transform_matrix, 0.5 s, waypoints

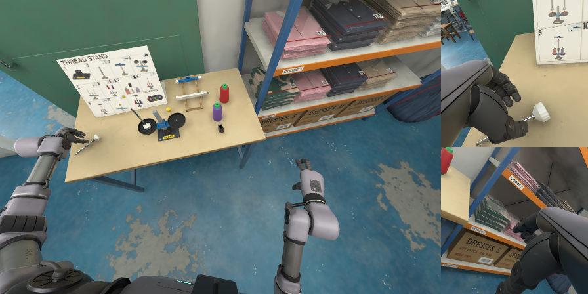R 408 -290 119, 42 -6 -90, 90 -5 43, 96, tips 15 -12 123, 26 105 124, 5 106 125, -11 40 66, -27 38 59. L 444 759 61, 25 -18 -95, -57 -82 0, 32, tips 15 -23 124, 23 -70 125, 5 -70 125, -11 -40 66, -27 -38 59. Base. Head 9 67. Camera 218 9 739, 39 6 -92, 16 -99 0
right matrix: 0.067 0.904 0.423 0.408 0.997 -0.045 -0.062 -0.290 -0.037 0.426 -0.904 0.119; gripper: 0.096; thumb: 0.015 -0.012 0.123; index: 0.026 0.105 0.124; middle: 0.005 0.106 0.125; ring: -0.011 0.040 0.066; little: -0.027 0.038 0.059
left matrix: 0.779 -0.574 0.253 0.444 -0.544 -0.819 -0.182 0.759 0.312 0.004 -0.950 0.061; gripper: 0.032; thumb: 0.015 -0.023 0.124; index: 0.023 -0.070 0.125; middle: 0.005 -0.070 0.125; ring: -0.011 -0.040 0.066; little: -0.027 -0.038 0.059
base: 0.000 0.000 0.000
head: 0.160 1.163

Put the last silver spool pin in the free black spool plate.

right matrix: 0.067 0.904 0.422 0.408 0.997 -0.045 -0.062 -0.290 -0.037 0.425 -0.904 0.119; thumb: 0.015 -0.012 0.124; index: 0.026 0.106 0.125; ring: -0.012 0.040 0.065; little: -0.027 0.038 0.058
left matrix: 0.779 -0.574 0.252 0.446 -0.545 -0.819 -0.180 0.758 0.310 0.002 -0.951 0.048; thumb: 0.014 -0.023 0.124; index: 0.022 -0.070 0.125; middle: 0.005 -0.069 0.125
base: 0.000 0.001 0.000
